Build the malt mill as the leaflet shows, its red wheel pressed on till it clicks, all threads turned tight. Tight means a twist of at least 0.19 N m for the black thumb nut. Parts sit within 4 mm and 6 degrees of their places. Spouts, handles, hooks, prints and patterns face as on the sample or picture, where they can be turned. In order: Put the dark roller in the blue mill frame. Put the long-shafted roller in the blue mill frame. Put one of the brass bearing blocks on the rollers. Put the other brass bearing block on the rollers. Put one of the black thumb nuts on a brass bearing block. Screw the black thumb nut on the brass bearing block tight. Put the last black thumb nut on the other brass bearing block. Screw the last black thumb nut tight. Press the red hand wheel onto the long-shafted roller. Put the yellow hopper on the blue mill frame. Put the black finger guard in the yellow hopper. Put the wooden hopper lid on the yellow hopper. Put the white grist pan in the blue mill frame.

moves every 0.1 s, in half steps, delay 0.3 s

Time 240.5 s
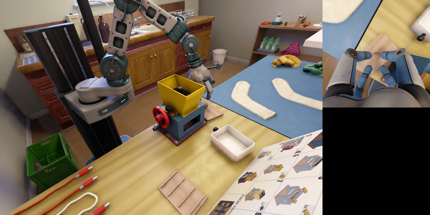C536 R547607413528596490412521457040t500471658i530500658m500530657r470500657e473499418

R506540497
R506546497
R506544497
R504534498
R502524498
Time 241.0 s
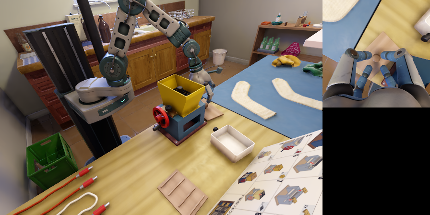C536 R548616412527596490412521457040t500471658i530500658m500530657r470500657e478502418

R502514500
R502506500
R500502500
hold
hold
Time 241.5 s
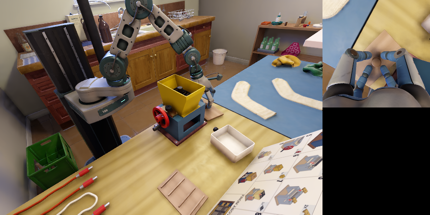C536 R549620412528596490412521457040t500471658i530500658m500530657r470500657e482505418

hold
Rt500506500i495500500m500496501r505500500
hold
Rt500506500i494500500m500496500
Rt500506500i494500500m500494500r505500500
Rt500506500i494500500m500494500r505500500
Rt500506500i494500500r505500500
Rt500500499i499500499m500500499r505500500
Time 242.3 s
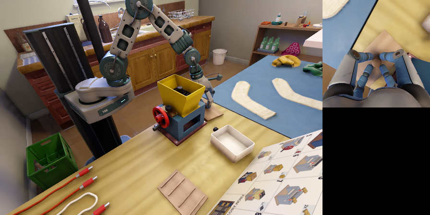C536 R549620412528596490412521457029t500478658i524500658m500525658r475500657e482505418

Rt500505497i494500497m500494497r504500498
Rt500511495i485500493m500485493r512500494
Rt500515493i478500489m500478490r519500490
R498494500t500512495i482500492m500482492r515500493
R498486500r514500493
R496472500
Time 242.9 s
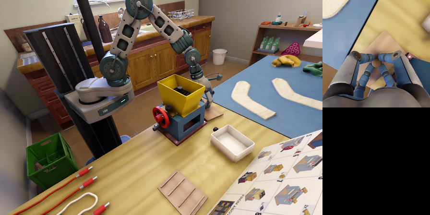C536 R549620412528596490412521457022t500481658i521500658m500522657r480500657e482505418

R494456501i483500491
R494436501
R496418500502496498500t500512494i481500490m500480490r516500492e446474484
R498406498504494498500t500513493i479500488m500478489r518500490
R495398495506492497500t500515492i477500487m500476487r520500489
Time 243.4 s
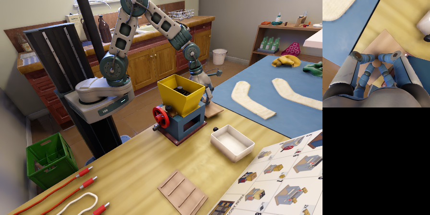C536 R547611412528596490412521457022t500482657i520500658m500522657r480500657e476501418

R498396496504490496500
R498396496502490496500
R495396493502492498500
R491396491500492498500
R484400486498492500500
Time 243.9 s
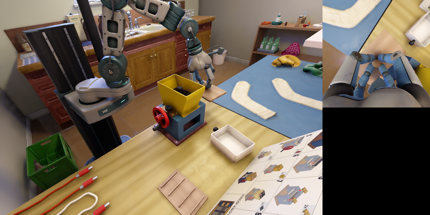C536 R547585412532595495417526451021t500482657i520500657m500522657r481500656e460495413

R473404477496492502500
R459420462496492502500
R442444448496494504500
R429468440496494504500
R422488437496492504500
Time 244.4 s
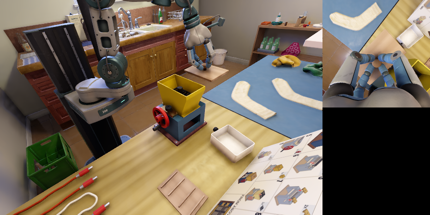C536 R539559406532595496421524444021t500482657i520500657m500522657r481500656e448493411

R422498437496492504500
R426500438498494504500
R437502447500494504500
R451504457t500514493i477501487m501476487r519501490
R467506472i477501487m501476487r519501490
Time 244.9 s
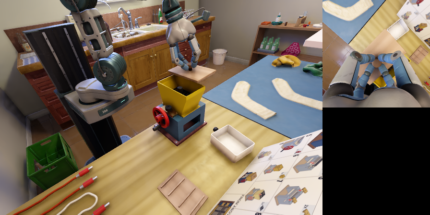C536 R519556390530595495424521439021t500482657i520500657m500522657r481500656e431493407

R482510486i477501487m501476487r519501490
R493508495i477501487m501476487r519501490
Ri477501487m501476487r519501490
Ri477501487m501476487r519501490
Ri477501487m501476487r519501490
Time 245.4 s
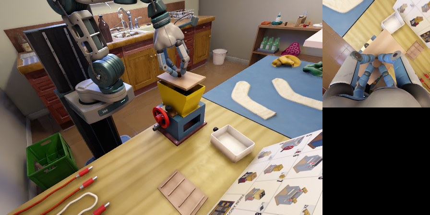C536 R513558385529596496424520438021t500482657i520500657m500522657r481500656e425494405

Ri476502487m502476487r519502490
Ri476502487m502476487r519502490
Ri476502487m502476487r519502490
R500500500i476502487m502476487r519502490
R502502502500500504500i476502487m502476487r519502490
R502504502501500508500i476502486m502476486r519502489
R504508502499498510500i476502486m502476486r519502489
R502512502499498508500i476502487m502476487r519502490
R500518502i476502486m502476487r519502490
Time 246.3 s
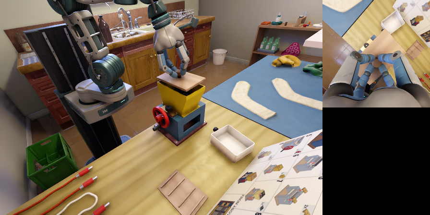C536 R513559385526596496423518438021t500482657i520500657m500522657r481500656e427494405

R500520502500500502500i476502486m502476487r519502490
R500516500i476502486m502476487r519502490
R500512500i476502486m502476487r519502490
R500506500i476502486m502476487r519502490
Ri476502486m502476487r519502489
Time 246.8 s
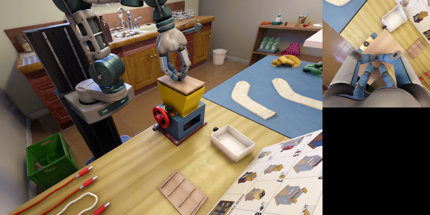C536 R514563385522597496423515438021t500482657i520500657m500522657r481500656e430493405

Ri476502486m502476487r519502489
Ri476502486m502476487r519502490
Ri476502486m502476487r519502490
Rt500507497i488501494m501488494r510501495
Rt500501500i499500500m500501500r500500499
R498498500t500498500i502500500m500502500r498500500
R498496500t500496500i504500500m500504500r496500500
R498494500t500488499i510500499m500509499r489500500
R498488500t500484499i514500499m500514499r486500500
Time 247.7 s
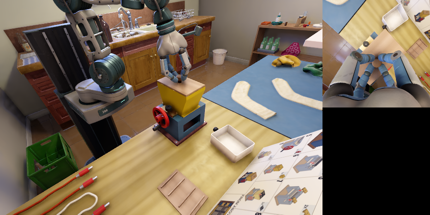C536 R514564385522597496423515438024t500481658i522500658m500524658r479500656e430493405

R500476498t500488500i510500500m500508500r490500501
R504458496
R525452489496494500500t500499501
R556462479492484501500
R579476473490474501500
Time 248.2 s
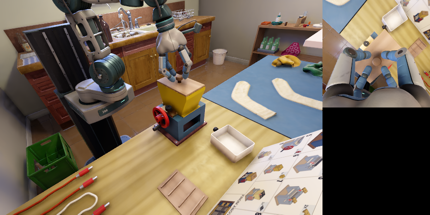C536 R514558385522597496423515438051t500465657i534500657m500535657r466500657e429494405

R587482468488468501500
R585482468486466498500
R583484470485464494500
R581488470485464492500
R581488466485466490500
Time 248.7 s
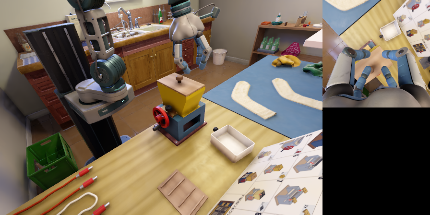C536 R530551378522597493437509423051t500465658i534500658m500535657r466500657e448493401

R581496466485466490500
R579510467485466490500
R565536472485466494500
R544564481486466498500
R525582489486466504500
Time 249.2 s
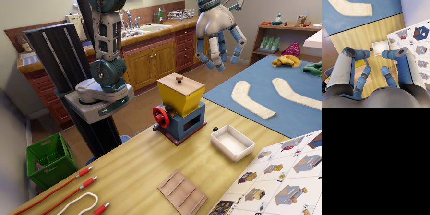C536 R554550369532594489468499405051t500465658i534500658m500535657r466500657e464497397

R511588495489466509500
R502586500490468515500
R498580502490470519500
R494574503491472523500
R494570503491474525500
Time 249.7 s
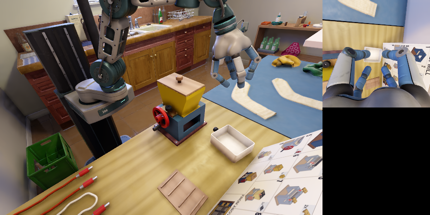C536 R561570366530595488499488401051t500465658i534500658m500535657r466500657e472501394

R494568503493476527500
R494564503493478529500
R494562503494478531500
R496560502494478531500
R492560503495478529500
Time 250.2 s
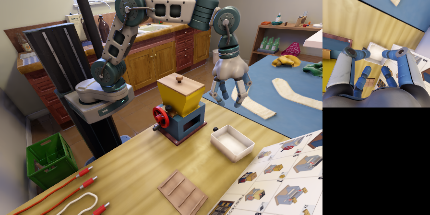C536 R559587367512598487524484404051t500465658i534500658m500535657r466500657e485510395

R486560504497480529500
R480556502497484525500
R480554504498490520500
R480542502497494512500
R486530504499498506500
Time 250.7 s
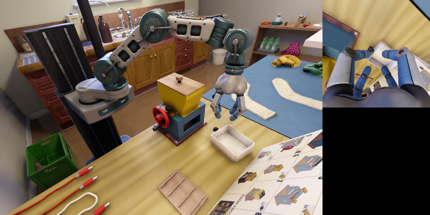C536 R555604367487598483546491412051t500465658i534500658m500535657r466500657e499527399

R492514501
hold
hold
hold
hold
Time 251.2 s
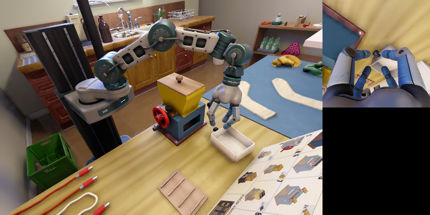C536 R552611368482597482549493413051t500465658i534500658m500535657r466500657e501530400

hold
R500510498
R498520496500500502500
R496532496
R498538496
R498534496
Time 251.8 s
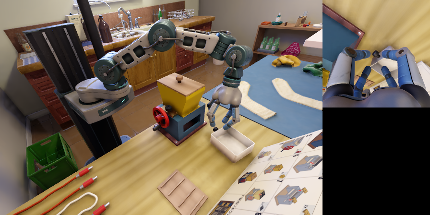C536 R552613367481597482549494413051t500465658i534500658m500535657r466500657e502531400

R498526496
R498518496500502500500
R498512498
hold
hold
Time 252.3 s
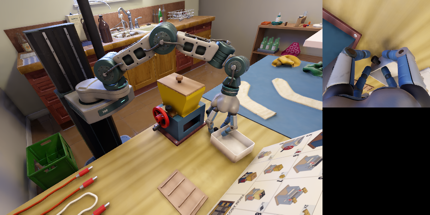C536 R551621367480596482548494413051t500465658i534500658m500535657r466500657e502532398

hold
Rt500506500i495500500m500495500r505500500
hold
Rt500506500i495500500m500495500r505500500
Rt500506500i495500500m500495500r505500500
Rt500506500i495500500m500495500r505500500
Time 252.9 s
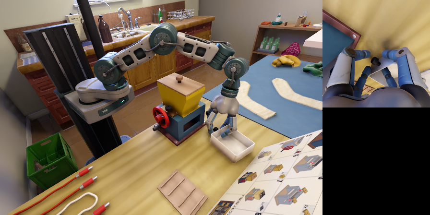C536 R551622367480596482548494413044t500469658i531500658m500532657r469500657e502533398

Rt500506500i495500500m500495500r505500500
Rt500506500i495500500m500495500r505500500
Rt500506500i495500500m500495500r505500500
Rt500504500i495500500m500495500r505500500
Rt500500499i495500500m500500499r505500500
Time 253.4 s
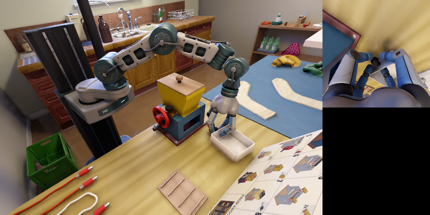C536 R551622367481596482548494413030t500477658i525500658m500526657r475500657e502532398

Ri495500500m500500499r505500500
Ri495500500r505500500
Rt500504498i496500498m500494498r504500498
Rt500511495i486500492m500484493r514500492
Rt500517492i477500486m500475487r523500486
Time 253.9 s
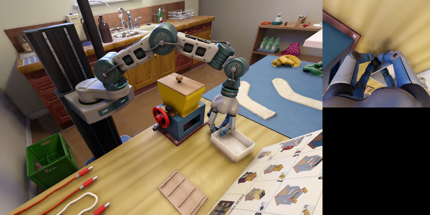C536 R551621367481596482548494413028t500479658i519500658m500525658r481500658e502532398

Rt500518491i474500484m500473485r526500484
R500494500
R502486500
R505470505
R505452511500500498500
R510446533499498494500
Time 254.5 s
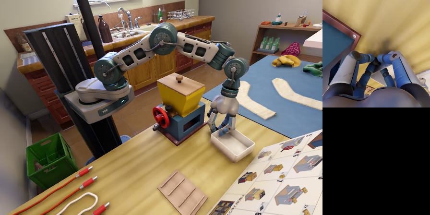C536 R551621367480596483548494413023t500481657i517500657m500523657r483500657e502532398

R513452563501496490500
R518464588502496484500
R520472602505494475500
R514476607508492469500
R503478610510492467500
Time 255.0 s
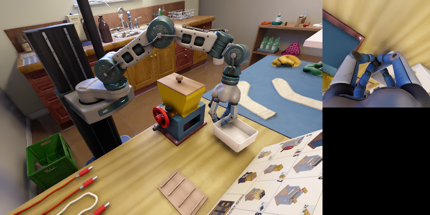C536 R554610376486598483549492414023t500481657i517500657m500523657r483500657e498522404

R487480610512494468500
R468484608512492468500
R451488600513492472500e419446511
R436492592513492476500
R427496581512494481500
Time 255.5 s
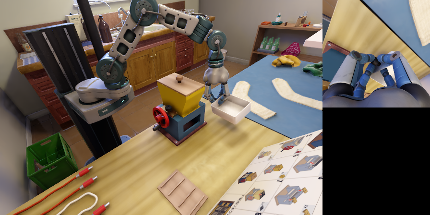C536 R555604407517598491552483416023t500481657i517500657m500523657r483500657e481505412

R418498578511494487500
R412498575509492493500
R412500571506492499500
R414500572502494504500
R414500574501494510500
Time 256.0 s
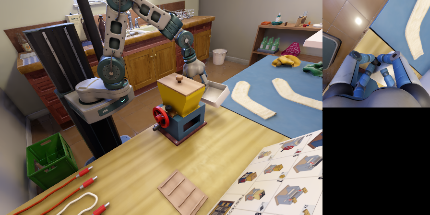C536 R536603430533594502554483418023t500481657i517500657m500523657r483500657e461495415

R414500572498494514500
R416500570496494519500
R413502568493496523500
R408504561489498527500
R403508535485498528500
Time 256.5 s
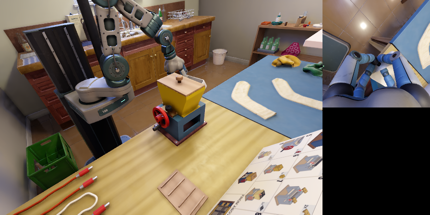C536 R516603447527596504559487420023t500481657i517500657m500523657r483500657e449493419

R403516501481500528500t500516492e503502510
R415522462481502528500e515502490
R439526425481502526500e522504477
R457526406483500524500e525506469
R467526405484500520500e522510465
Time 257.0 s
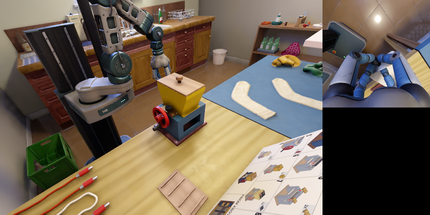C536 R490605456504600492563492422023t500481657i517500657m500523657r483500657e449493423

R474522416490502515500e514508466
R482520434495502509500e507508471
R493516455496500504500e506506479
R501514472
R505508487
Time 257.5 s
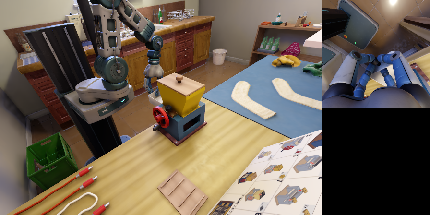C536 R480612433486597480563493423023t500481657i517500657m500523657r483500657e453494415

hold
hold
hold
R505502495500502500500
R509506489502504500500i474501484r526501484
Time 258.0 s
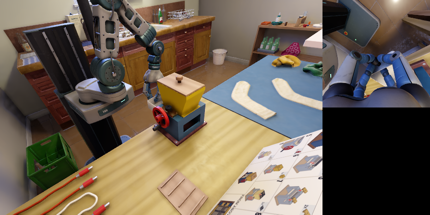C536 R480614428485597479563493423023t500481657i517500657m500523657r483500657e454495414

R514506482
R516504478502502498500e504508483
R519502476
R521502471
R525502471
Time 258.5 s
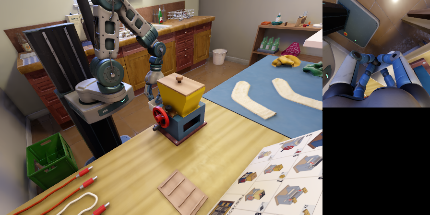C536 R482616425485597481562494422023t500481657i517500657m500523657r483500657e455496412

R525502473
R521502473
R519504476
R516506480
R512508482
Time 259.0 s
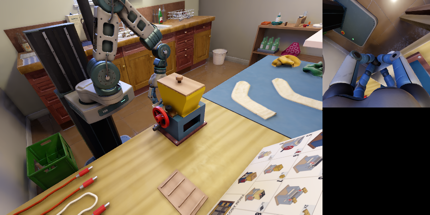C536 R488616418485597481561494421023t500481657i517500657m500523657r483500657e458497409

R509508489
R507506493
R504504496
hold
hold
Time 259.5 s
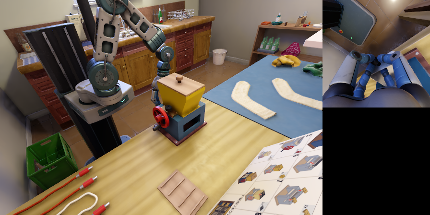C536 R491618414485597481562494421023t500481657i517500657m500523657r483500657e460499408

Rt500515493m500474486r526501483
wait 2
Rt500512494i480501488m500480490r520501488
Rt500504498i493500496m500493497r507500496
Rt500499500i501500500m500501500r499500500
Rt500497500i503500500m500503500r497500500
Rt500495500i505500500m500505500r495500500
Rt500486500i517500500m500514500r484500500
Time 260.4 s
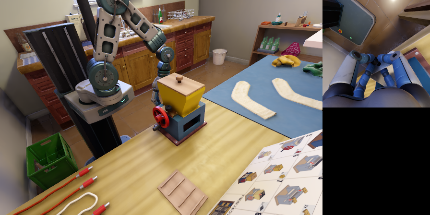C536 R492619413485597481562494421025t500480657i519500657m500524657r482500657e461499408

Ri515500500m500512500
Ri510500500m500506500r489500500
Rt500497500r496500500
Rm500498500
R500498500
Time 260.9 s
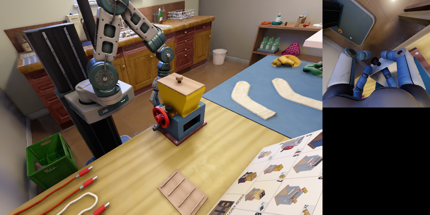C536 R492619413485597481562494421052t500465657i534500657m500536657r466500657e460499408

R500490500
R500480500
R500472502
R498470502498500498500
R493478507497498494500
R487490512495498489500
